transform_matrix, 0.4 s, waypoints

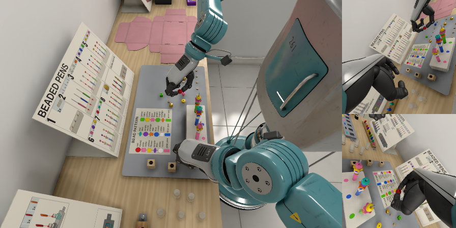R 428 -15 162, 0 0 -100, 85 53 0, 5, tips 18 32 106, 18 60 108, 7 43 71. L 393 250 212, 0 0 -100, -86 51 0, 13, tips 17 -27 106, 17 -66 107, 6 -44 74. Base. Camera 438 398 660, 2 -55 -84, -100 -3 -1
right matrix: -0.532 0.847 -0.002 0.428 0.847 0.532 -0.003 -0.015 -0.001 -0.003 -1.000 0.162; gripper: 0.005; thumb: 0.018 0.032 0.106; index: 0.018 0.060 0.108; middle: 0.007 0.043 0.071
left matrix: -0.506 -0.863 0.001 0.393 -0.863 0.506 0.004 0.250 -0.004 0.001 -1.000 0.212; gripper: 0.013; thumb: 0.017 -0.027 0.106; index: 0.017 -0.066 0.107; middle: 0.006 -0.044 0.074
base: 0.000 0.000 0.000

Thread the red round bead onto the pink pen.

right matrix: -0.507 0.862 0.000 0.381 0.862 0.507 -0.002 0.068 -0.002 0.000 -1.000 0.180; gripper: 0.004; thumb: 0.018 0.032 0.105; index: 0.019 0.059 0.107
left matrix: -0.506 -0.863 0.001 0.393 -0.863 0.506 0.003 0.250 -0.003 0.001 -1.000 0.212; thumb: 0.017 -0.028 0.106; middle: 0.006 -0.044 0.073
